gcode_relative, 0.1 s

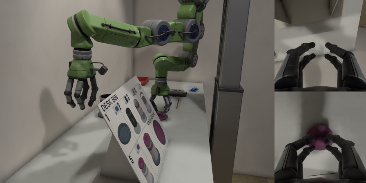R 216 129 39, 0 1 -100, -99 17 0, 30, tips 18 -23 146, 18 23 147, -18 23 147, -18 -23 147. L 416 610 211, 6 -1 -100, 21 98 0, 26, tips 19 21 146, 18 -21 147, -18 -21 147, -18 21 146. Base. Camera 61 1347 465, 21 -94 -26, -97 -22 2

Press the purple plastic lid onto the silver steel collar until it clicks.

T1 G91 G1 X0.0 Y0.0 Z0.0 A0.0 B0.0 C0.0 S22.1
T1 M100 (thumb) 0.0 1.0 0.0
T1 M100 (index) 0.0 -1.1 0.0
T1 M100 (middle) 0.0 -1.1 0.0
T1 M100 (ring) 0.0 1.1 0.0
T2 G91 G1 X0.0 Y0.0 Z0.0 A0.0 B0.0 C0.0 S26.4
